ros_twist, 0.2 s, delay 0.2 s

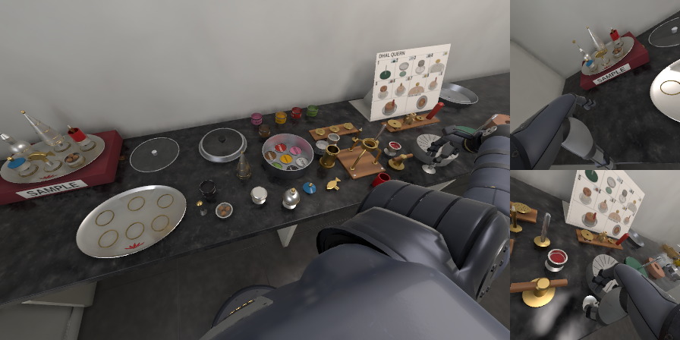R 131 -869 73, 3 1 -100, 54 -84 1, 30, tips 15 24 125, 24 69 126, 6 69 125, -10 40 66, -21 39 59. L 561 451 174, 0 0 -100, -100 0 0, 96, tips 15 12 123, 23 -106 124, 6 -106 125, -10 -40 66, -22 -39 60. Base. Head -34 52. Camera 112 -42 605, 51 -35 -79, -56 -83 0

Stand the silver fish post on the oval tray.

right_twist: {linear: {x: -0.012, y: -0.012, z: 0.000}, angular: {x: 0.08, y: -0.10, z: -0.69}}
right_gripper: {position: 0.030}
right_thumb: {thumb_x: 0.000, thumb_y: 0.000, thumb_z: 0.000}
right_index: {index_x: 0.000, index_y: 0.000, index_z: 0.000}
right_middle: {middle_x: 0.000, middle_y: 0.000, middle_z: 0.000}
right_ring: {ring_x: 0.000, ring_y: 0.000, ring_z: 0.000}
right_little: {little_x: 0.000, little_y: 0.000, little_z: 0.000}
left_twist: {linear: {x: 0.000, y: 0.000, z: 0.000}, angular: {x: 0.00, y: 0.00, z: 0.00}}
left_gripper: {position: 0.096}
left_thumb: {thumb_x: 0.000, thumb_y: 0.000, thumb_z: 0.000}
left_index: {index_x: 0.000, index_y: 0.000, index_z: 0.000}
left_middle: {middle_x: 0.000, middle_y: 0.000, middle_z: 0.000}
left_ring: {ring_x: 0.000, ring_y: 0.000, ring_z: 0.000}
left_little: {little_x: 0.000, little_y: 0.000, little_z: 0.000}
cmd_vel: {linear: {x: 0.000, y: 0.000}, angular: {z: 0.00}}
head: {pan: 0.00, tilt: 0.00}
